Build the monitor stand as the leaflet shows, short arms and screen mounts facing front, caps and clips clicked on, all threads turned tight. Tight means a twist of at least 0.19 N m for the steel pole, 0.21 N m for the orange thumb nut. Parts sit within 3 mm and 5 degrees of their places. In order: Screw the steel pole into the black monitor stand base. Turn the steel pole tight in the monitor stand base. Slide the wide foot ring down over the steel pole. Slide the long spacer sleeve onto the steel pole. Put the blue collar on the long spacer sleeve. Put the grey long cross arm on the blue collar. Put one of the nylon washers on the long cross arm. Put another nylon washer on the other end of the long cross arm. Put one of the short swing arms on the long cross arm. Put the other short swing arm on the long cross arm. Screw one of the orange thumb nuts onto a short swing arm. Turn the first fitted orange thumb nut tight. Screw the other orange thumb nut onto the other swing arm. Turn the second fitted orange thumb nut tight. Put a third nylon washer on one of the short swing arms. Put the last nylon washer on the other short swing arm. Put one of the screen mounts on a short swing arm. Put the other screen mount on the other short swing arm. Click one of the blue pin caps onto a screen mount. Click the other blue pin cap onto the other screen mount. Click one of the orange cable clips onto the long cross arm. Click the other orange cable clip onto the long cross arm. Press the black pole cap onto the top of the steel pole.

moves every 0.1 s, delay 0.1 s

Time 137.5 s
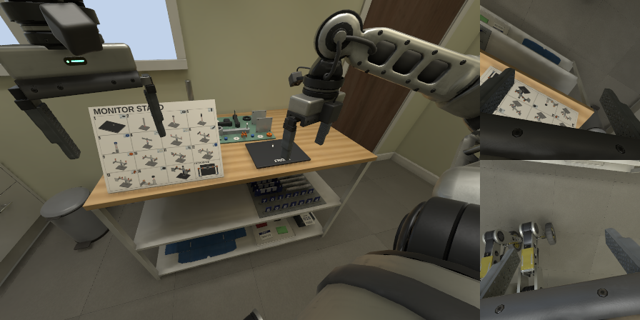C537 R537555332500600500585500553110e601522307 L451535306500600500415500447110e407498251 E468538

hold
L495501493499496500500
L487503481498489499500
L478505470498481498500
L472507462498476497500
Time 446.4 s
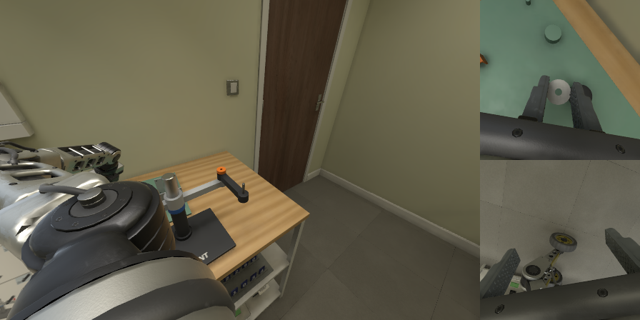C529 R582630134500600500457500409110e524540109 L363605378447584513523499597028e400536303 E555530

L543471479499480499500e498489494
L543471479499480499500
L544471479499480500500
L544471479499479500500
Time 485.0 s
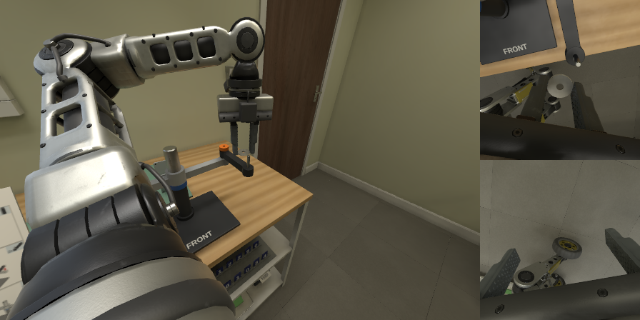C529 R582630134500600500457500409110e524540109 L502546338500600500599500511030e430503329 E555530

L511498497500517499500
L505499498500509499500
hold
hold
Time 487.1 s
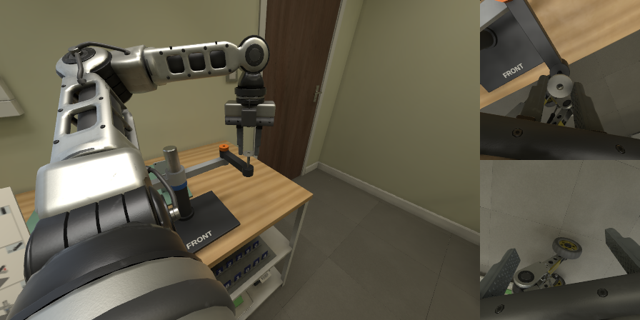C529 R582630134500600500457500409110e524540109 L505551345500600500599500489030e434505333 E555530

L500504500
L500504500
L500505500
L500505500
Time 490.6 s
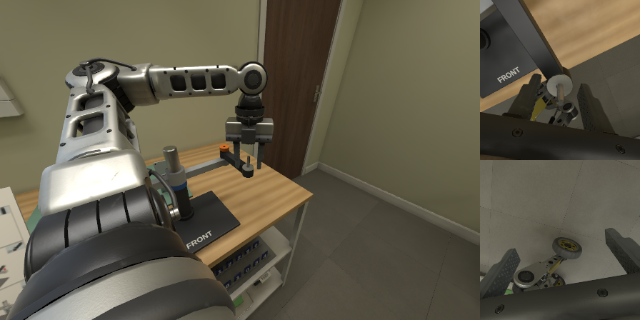C529 R582630134500600500457500409110e524540109 L504559344500600500599500489047e433510335 E555530

L490463505501497500500
L479467511501495500500e489497491
L466483518501492500500e479505488
L457499523501489501500e472506482
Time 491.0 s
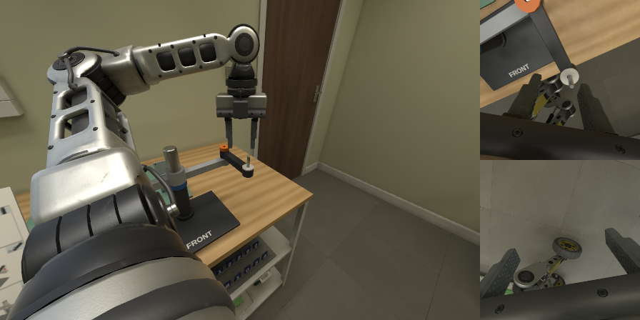C529 R582630134500600500457500409110e524540109 L495545349500600502600500497047e428508330 E555530

L455507524502488501500e471501476
L455509523502489501500e474500475
L454511523502489501500e477500476
L455515523502488501500
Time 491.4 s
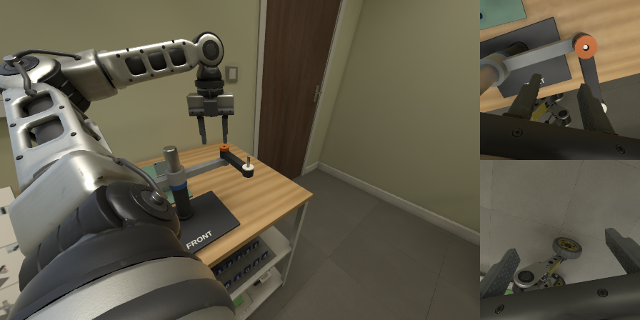C529 R582630134500600500457500409110e524540109 L478548358500600504599500512047e419509322 E555530

L457520522502489501500
L459524521502490501500
L460526521502490501500
L461527521502490501500
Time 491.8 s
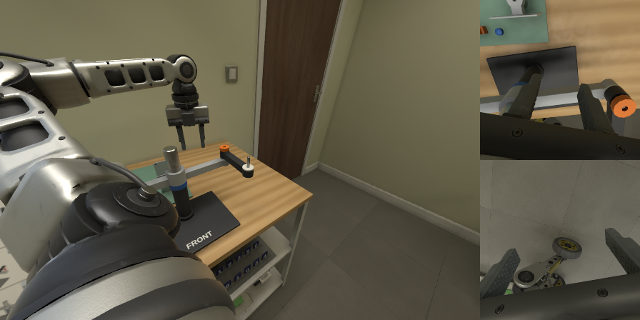C529 R582630134500600500457500409110e524540109 L457559369498600506595500530047e410510312 E555530

L462528520502490501500
L461528519502490501500
L461527520502490501500
L463528519501491501500
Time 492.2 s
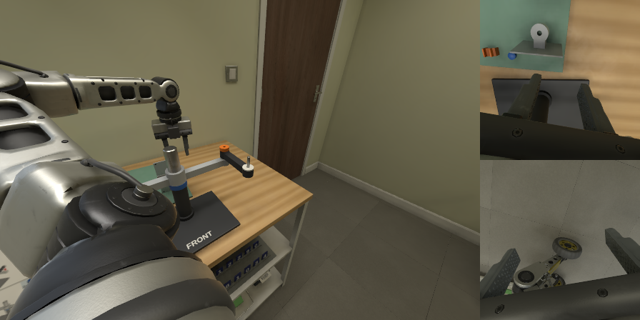C529 R582630134500600500457500409110e524540109 L442570377497600508590500543047e408511310 E555530

L466530518501492501500
L472530514501493501500
L484527508501496501500
L494521503501498501500
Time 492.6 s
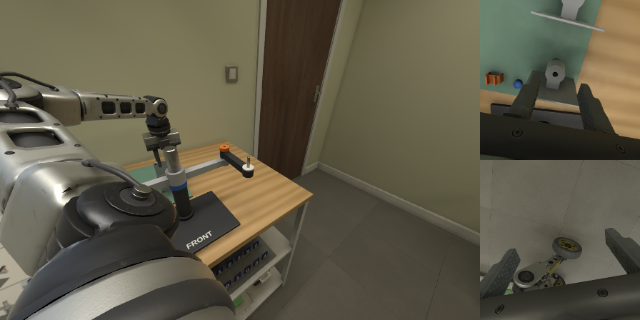C529 R582630134500600500457500409110e524540109 L428584384495600508585500553047e408515313 E555530

L499510501
L500502500
hold
hold
L500510498500501500500
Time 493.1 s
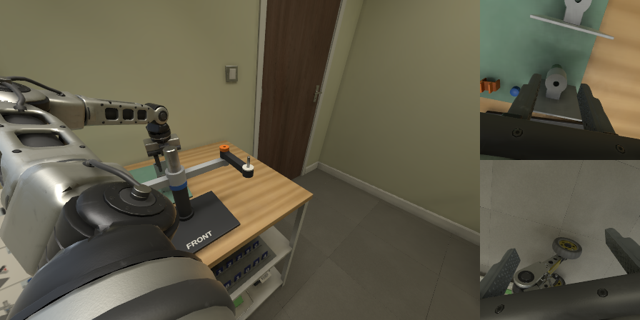C529 R582630134500600500457500409110e524540109 L428587384494599509584500554047e409515313 E555530

L499519497
L499520498500501500500
L500517499
L501515499
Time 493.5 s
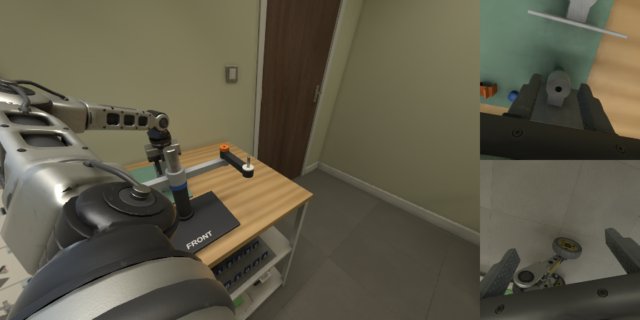C529 R582630134500600500457500409110e524540109 L428594384494599509585500553047e409517314 E555530

L500512500
L500506500
hold
L500500500
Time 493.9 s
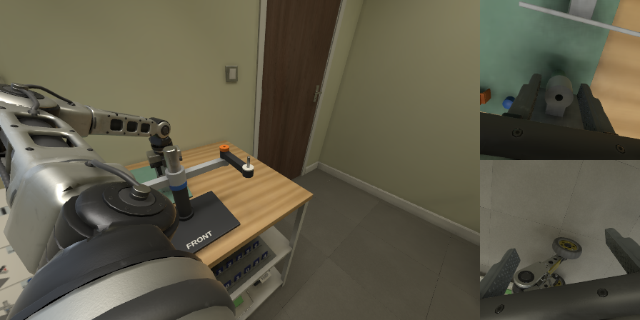C529 R582630134500600500457500409110e524540109 L428598383494599509585500553047e409517315 E555530

hold
L500500500500500500460
L500500500500500500460
L500500500500500500460
L500500500500500500490
